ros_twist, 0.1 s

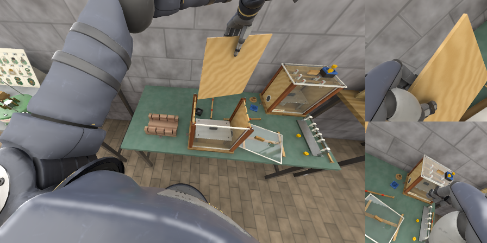R 497 -356 1382, 0 0 -100, 100 0 0, 96, tips 15 -12 123, 21 106 124, 4 106 125, -13 107 122, -28 104 102. L 664 6 1276, -14 -2 -99, -97 -19 14, 0, tips 17 -39 124, 17 -55 125, 3 -50 121, -13 -75 122, -28 -76 110. Base. Head 21 56. Camera 117 24 1528, 52 20 -83, 36 -93 0

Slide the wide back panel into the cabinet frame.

right_twist: {linear: {x: 0.000, y: 0.000, z: 0.000}, angular: {x: 0.00, y: 0.00, z: 0.00}}
right_gripper: {position: 0.096}
right_thumb: {thumb_x: 0.000, thumb_y: 0.000, thumb_z: 0.000}
right_index: {index_x: 0.000, index_y: 0.000, index_z: 0.000}
right_middle: {middle_x: 0.000, middle_y: 0.000, middle_z: 0.000}
right_ring: {ring_x: 0.000, ring_y: 0.000, ring_z: 0.000}
right_little: {little_x: 0.000, little_y: 0.000, little_z: 0.000}
left_twist: {linear: {x: 0.000, y: 0.000, z: 0.000}, angular: {x: 0.00, y: 0.00, z: 0.00}}
left_gripper: {position: 0.000}
left_thumb: {thumb_x: 0.000, thumb_y: 0.000, thumb_z: 0.000}
left_index: {index_x: 0.000, index_y: 0.000, index_z: 0.000}
left_middle: {middle_x: 0.000, middle_y: 0.000, middle_z: 0.000}
left_ring: {ring_x: 0.000, ring_y: 0.000, ring_z: 0.000}
left_little: {little_x: 0.000, little_y: 0.000, little_z: 0.000}
cmd_vel: {linear: {x: 0.000, y: 0.000}, angular: {z: 0.00}}
head: {pan: 0.00, tilt: 0.00}
